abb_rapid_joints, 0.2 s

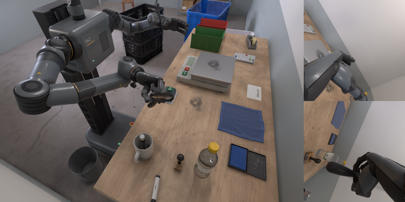R joints 67 77 -81 132 -4 -91 31, 585 -262 251, 49 -84 -22, 87 47 14, 1, tips 13 33 106, 25 56 108, 6 45 63, -14 43 56. L joints -13 55 20 130 -95 23 -97, 494 202 341, 42 -89 15, -91 -41 12, 96, tips 17 13 122, 29 -106 124, 6 -107 125, -18 -107 121. Torso joints 656. Camera 746 -636 696, -30 61 -73, 91 41 -3
T_ROB_R: MoveAbsJ [66.8,77.1,-80.7,131.5,-4.0,-91.0,31.1], vmax, fine, tool0;
T_ROB_R: g_MoveTo 1.0;
T_ROB_R: Set_thumb [13.1,32.9,106.2];
T_ROB_R: Set_index [24.8,55.8,108.2];
T_ROB_R: Set_middle [5.6,45.1,63.5];
T_ROB_R: Set_ring [-13.5,42.5,56.4];
T_ROB_L: MoveAbsJ [-13.5,54.6,20.4,130.2,-95.0,22.9,-97.2], vmax, fine, tool0;
T_ROB_L: g_MoveTo 96.0;
T_ROB_L: Set_thumb [16.8,12.6,122.0];
T_ROB_L: Set_index [29.1,-105.9,123.5];
T_ROB_L: Set_middle [5.6,-106.9,124.6];
T_ROB_L: Set_ring [-18.0,-107.0,121.0];
Set_torso [656.1];

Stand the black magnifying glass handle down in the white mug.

T_ROB_R: MoveAbsJ [63.0,82.1,-85.2,131.3,-14.1,-89.0,31.7], vmax, fine, tool0;
T_ROB_R: g_MoveTo 0.0;
T_ROB_R: Set_thumb [22.3,53.8,94.1];
T_ROB_R: Set_index [22.8,36.2,93.4];
T_ROB_R: Set_middle [5.6,44.6,63.7];
T_ROB_R: Set_ring [-13.4,42.6,56.3];
T_ROB_L: MoveAbsJ [-13.5,54.6,20.6,130.2,-94.9,23.0,-97.1], vmax, fine, tool0;
Set_torso [655.1];
